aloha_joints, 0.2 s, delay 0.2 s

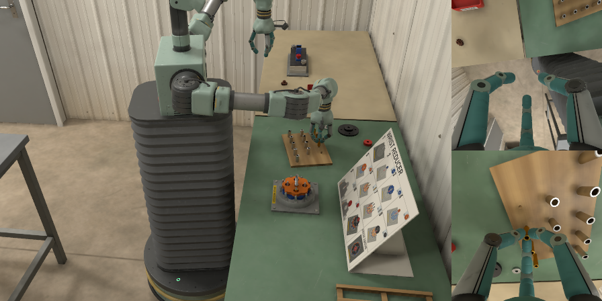R joints 86 10 -102 71 -117 92 76, 566 -30 914, 0 0 -100, -73 68 1, 7, tips 0 -11 146, 10 5 147, -10 6 146. L joints 142 52 -118 124 -90 105 -47, 355 252 1195, 0 0 -100, 22 -97 0, 45, tips 0 31 147, 27 -15 147, -27 -15 147. Torso joints 422. Base. Camera 169 -1532 1965, 0 81 -59, 100 -3 -4
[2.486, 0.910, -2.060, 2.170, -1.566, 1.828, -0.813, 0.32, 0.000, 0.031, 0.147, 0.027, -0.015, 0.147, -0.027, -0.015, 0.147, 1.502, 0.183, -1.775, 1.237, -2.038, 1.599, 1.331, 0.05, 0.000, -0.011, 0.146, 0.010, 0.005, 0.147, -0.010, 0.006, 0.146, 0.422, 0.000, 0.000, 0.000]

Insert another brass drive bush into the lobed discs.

[2.485, 0.909, -2.059, 2.170, -1.565, 1.828, -0.811, 0.32, 0.000, 0.031, 0.147, 0.027, -0.016, 0.147, -0.027, -0.015, 0.147, 1.588, 0.294, -1.767, 1.397, -2.017, 1.653, 1.335, 0.00, 0.000, 0.000, 0.141, -0.004, -0.002, 0.138, 0.003, -0.002, 0.138, 0.422, 0.000, 0.000, 0.000]
